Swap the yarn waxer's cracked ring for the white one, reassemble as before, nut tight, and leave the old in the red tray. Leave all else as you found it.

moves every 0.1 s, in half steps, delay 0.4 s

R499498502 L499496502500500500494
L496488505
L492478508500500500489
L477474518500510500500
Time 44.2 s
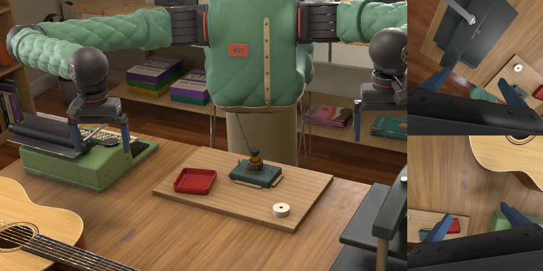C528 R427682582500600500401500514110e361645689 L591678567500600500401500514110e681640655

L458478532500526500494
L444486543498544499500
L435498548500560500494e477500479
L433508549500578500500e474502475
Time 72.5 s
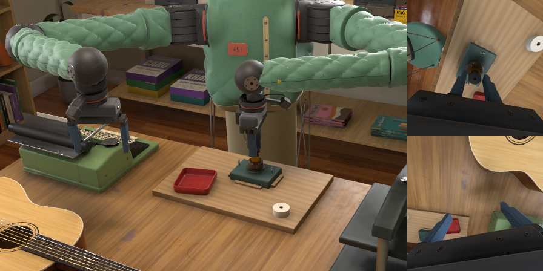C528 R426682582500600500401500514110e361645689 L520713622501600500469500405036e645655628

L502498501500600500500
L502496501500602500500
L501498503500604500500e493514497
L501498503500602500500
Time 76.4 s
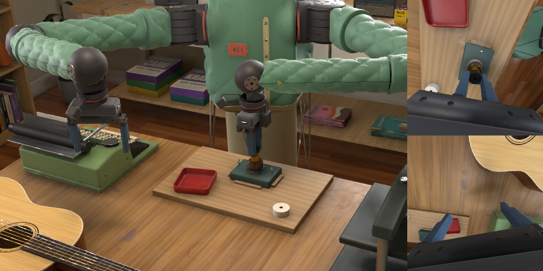C528 R426682582500600500401500514110e361644689 L520712622500600500529499596025e645660628

L502494501500398500500
L502494501498398499500e495496498
L502494501498398499500
L502494501498398499500e496492498
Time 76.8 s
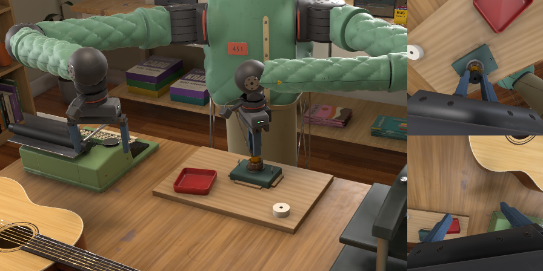C528 R426682582500600500401500514110e361644689 L520712622500600501455500589025e645659628

L504494502498398499500
L504494502500398500500
L504494502500398500500e496498498
L502492501500398500500
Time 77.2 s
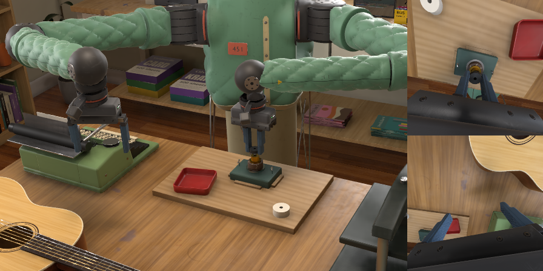C528 R426682582500600500401500514110e361644689 L520712622500600500405500532025e646657628

L502492501500396500500
L502492501500406500500e490494498
L502492501500440500500
L503494503500480500500
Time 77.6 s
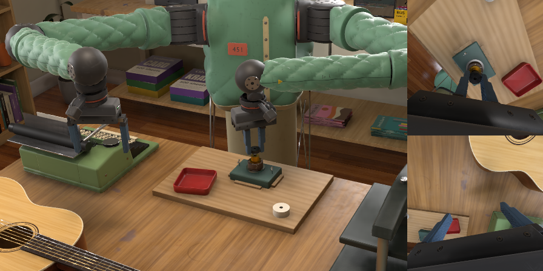C528 R426682582500600500401500514110e361644689 L520712622500600500410500457025e646656628

hold
L502500501
L502496501
L501480503
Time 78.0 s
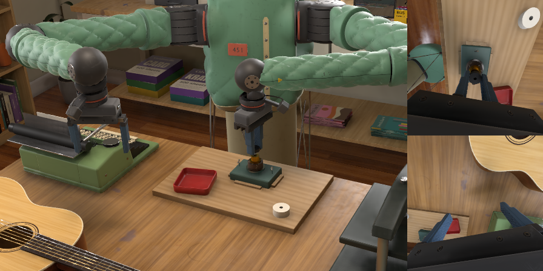C528 R426682582500600500401500514110e361645689 L520711622500600500438500422025e646654628

L504466500
L522470490
L543488477
L564520463
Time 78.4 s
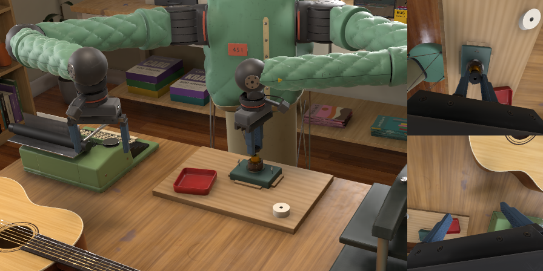C528 R426682582500600500401500514110e361645689 L520710622500600500438500422025e646654628

L576548455e553532528
L570572459e546542524
L556584468e531546518
L534582482
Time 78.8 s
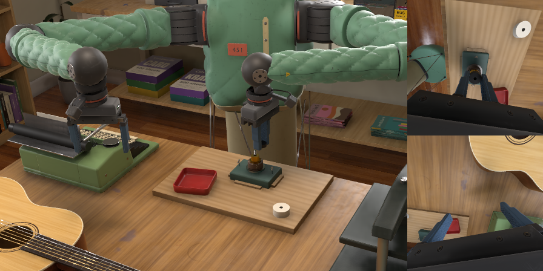C528 R426682582500600500401500514110e361645689 L528709617500600500438500422025e653654632

L517570492
L505540498
L504518502500500500511
L501504503
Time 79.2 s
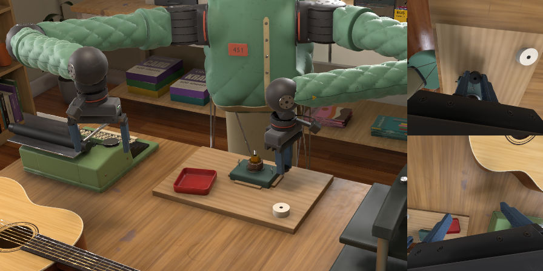C528 R426682582500600500401500514110e361646689 L540726610500600500438500422025e662663637

hold
hold
hold
hold
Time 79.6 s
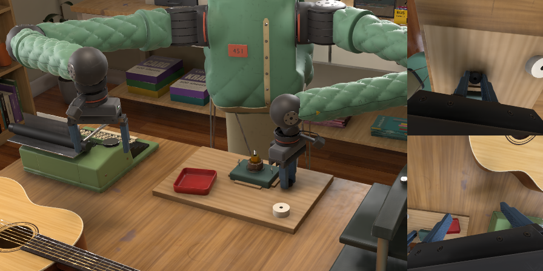C528 R427682582500600500401500514110e361645689 L540732609500600500438500422036e663666637

hold
hold
L503494503
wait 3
L501480503
